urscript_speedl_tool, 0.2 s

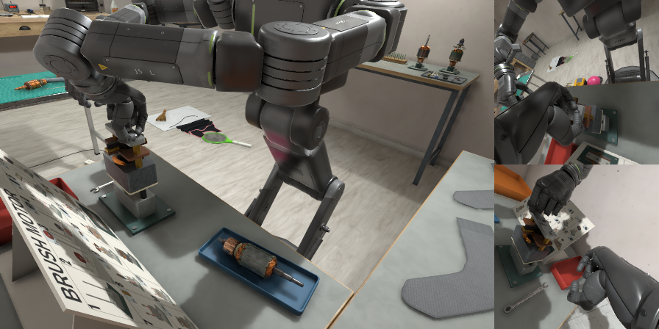R -359 287 691, -5 95 -31, -15 -31 -94, 10, tips 17 29 106, 17 65 108, 6 43 75, -10 40 66, -21 39 60. L -207 284 536, 0 100 0, -13 0 -99, 0, tips 18 -35 106, 19 -56 106, 7 -43 68, -10 -40 61, -21 -39 55. Base. Camera 1303, 3 52 85, 100 -6 0

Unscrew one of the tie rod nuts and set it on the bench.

speedl(in_tool([0.000, 0.000, 0.000, 0.00, 0.00, 0.00]), a=5) # right
rq_move(227) # right
set_thumb([0.000, 0.000, 0.000]) # right
set_index([0.000, 0.000, 0.000]) # right
set_middle([0.000, 0.000, 0.000]) # right
set_ring([0.000, 0.000, 0.000]) # right
set_little([0.000, 0.000, 0.000]) # right
speedl(in_tool([-0.002, 0.002, 0.002, 0.00, 0.01, -0.24]), a=5) # left
rq_move(255) # left
set_thumb([0.001, -0.008, -0.003]) # left
set_index([0.002, 0.009, -0.001]) # left
set_middle([0.000, 0.000, -0.014]) # left
set_ring([0.001, -0.002, -0.006]) # left
set_little([-0.002, -0.003, -0.005]) # left
set_base([0.000, 0.000, 0.00])
